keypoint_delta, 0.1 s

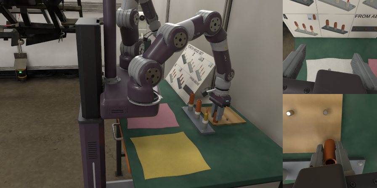R 392 555 993, -1 100 0, 36 0 -93, 25. L 165 338 1394, 46 88 10, 5 9 -99, 94. Base. Camera 1414, 2 41 91, 100 -4 0

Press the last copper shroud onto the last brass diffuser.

R499470500509499476492499523 L500500500
